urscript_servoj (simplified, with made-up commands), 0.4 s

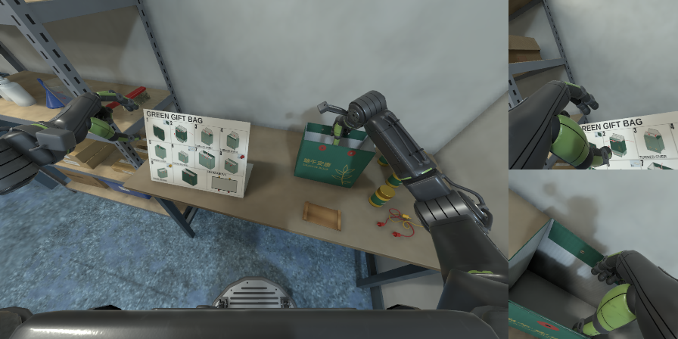R joints 55 40 -39 90 34 -88 44, 600 -305 965, -1 0 -100, 95 -31 -1, 76, tips 14 2 126, 21 95 126, 4 91 125, -12 92 122, -28 94 107. L joints 58 99 -52 140 28 -35 94, 450 294 1153, 64 -33 -70, -77 -17 -62, 58, tips 15 -10 124, 24 -83 126, 6 -83 125, -10 -41 66, -22 -39 59. Torso joints 426. Base. Head 0 50. Camera 99 1 1391, 64 0 -77, 0 -100 0
right: servoj([0.9575, 0.6969, -0.6769, 1.5623, 0.5912, -1.5388, 0.7621])
right: rq_move(54)
right: set_thumb([0.014, 0.002, 0.126])
right: set_index([0.021, 0.095, 0.126])
right: set_middle([0.004, 0.091, 0.125])
right: set_ring([-0.012, 0.092, 0.122])
right: set_little([-0.028, 0.094, 0.107])
left: servoj([1.0199, 1.7354, -0.9073, 2.4416, 0.4956, -0.6025, 1.6446])
left: rq_move(101)
left: set_thumb([0.015, -0.010, 0.124])
left: set_index([0.024, -0.083, 0.126])
left: set_middle([0.006, -0.083, 0.125])
left: set_ring([-0.010, -0.041, 0.066])
left: set_little([-0.022, -0.039, 0.059])
set_torso([0.426])
set_base([0.000, 0.000, 0.0000])
set_head([-0.0012, 0.8713])

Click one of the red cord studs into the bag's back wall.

right: servoj([0.9560, 0.6961, -0.6765, 1.5607, 0.5975, -1.5427, 0.7607])
right: rq_move(193)
right: set_thumb([0.016, 0.036, 0.122])
right: set_index([0.021, 0.067, 0.124])
right: set_middle([0.004, 0.075, 0.123])
right: set_ring([-0.012, 0.082, 0.121])
right: set_little([-0.028, 0.084, 0.109])
left: servoj([1.0204, 1.7371, -0.9076, 2.4427, 0.4954, -0.6017, 1.6456])
left: set_thumb([0.015, -0.010, 0.125])
left: set_index([0.023, -0.082, 0.125])
left: set_middle([0.006, -0.082, 0.125])
left: set_ring([-0.010, -0.041, 0.065])
set_head([0.0003, 0.8707])
